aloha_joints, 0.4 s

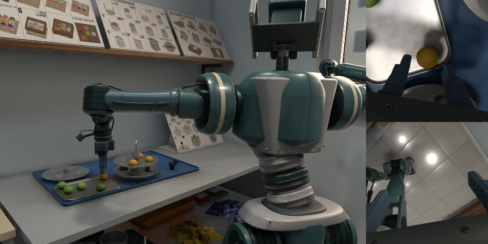R joints 44 103 -20 129 -67 102 -145, 269 -382 271, 0 0 -100, 0 -100 0, 110. L joints 99 79 -116 85 -87 73 88, 414 527 57, 0 0 -100, 99 -11 0, 44. Torso joints 393. Base. Camera -722 510 419, 95 -26 -15, -26 -97 2
[1.720, 1.382, -2.016, 1.476, -1.511, 1.277, 1.537, 0.40, 0.765, 1.802, -0.351, 2.256, -1.165, 1.785, -2.538, 1.00, 0.393, 0.000, 0.000, 0.000]

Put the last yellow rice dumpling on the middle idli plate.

[1.655, 1.357, -2.032, 1.448, -1.502, 1.198, 1.541, 0.27, 0.766, 1.803, -0.353, 2.256, -1.164, 1.783, -2.539, 1.00, 0.393, 0.000, 0.000, 0.000]
